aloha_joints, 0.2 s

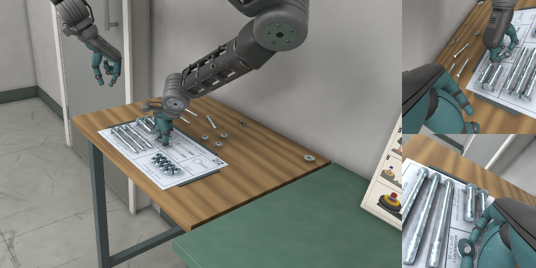R joints 55 18 -128 94 -3 -28 70, 254 40 -1, 0 0 -100, 32 95 0, 14, tips 17 26 106, 18 65 108, 7 44 67, -10 41 59. L joints -11 83 -63 137 -17 -37 69, 182 247 129, -8 5 -100, -84 54 10, 4, tips 15 -33 124, 16 -61 126, 6 -44 74, -10 -40 66. Torso joints 531. Base. Camera -296 -847 568, 55 70 -46, 80 -59 5
[-0.193, 1.449, -1.103, 2.388, -0.303, -0.648, 1.202, 0.05, 0.015, -0.033, 0.124, 0.016, -0.061, 0.126, 0.006, -0.044, 0.074, -0.010, -0.040, 0.066, 0.953, 0.312, -2.239, 1.638, -0.060, -0.495, 1.227, 0.14, 0.017, 0.026, 0.106, 0.018, 0.065, 0.108, 0.007, 0.044, 0.067, -0.010, 0.041, 0.059, 0.531, 0.000, 0.000, 0.000]

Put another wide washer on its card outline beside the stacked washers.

[-0.192, 1.449, -1.103, 2.389, -0.303, -0.648, 1.201, 0.05, 0.015, -0.033, 0.124, 0.016, -0.060, 0.126, 0.006, -0.044, 0.074, -0.010, -0.041, 0.065, 0.956, 0.312, -2.239, 1.635, -0.055, -0.490, 1.226, 0.11, 0.016, 0.027, 0.105, 0.018, 0.061, 0.107, 0.007, 0.044, 0.067, -0.010, 0.042, 0.059, 0.531, 0.000, 0.000, 0.000]
